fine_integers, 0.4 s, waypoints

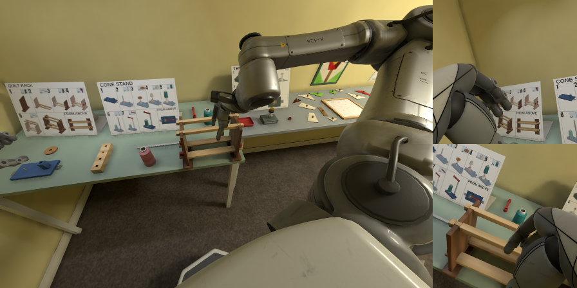R 461 -232 293, 6 29 -96, 94 -33 -4, 38, tips 12 13 134, 16 88 135, 7 47 80, -11 44 71. L 632 307 325, 63 -28 -73, -78 -24 -58, 45, tips 14 -20 134, 25 -81 135, 7 -81 135, -11 -82 132. Base. Head -30 47. Camera 123 -40 635, 59 -34 -73, -50 -87 0
46091,-23178,29262,-23900,-16818,-3208,3803,1248,1344,13406,1628,8814,13508,653,4719,8002,-1092,4361,7105,63206,30652,32456,-20678,17903,-10347,4523,1357,-1982,13363,2481,-8146,13501,653,-8104,13494,-1109,-8222,13163,0,0,0,-5224,8201

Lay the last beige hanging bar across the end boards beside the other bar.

done
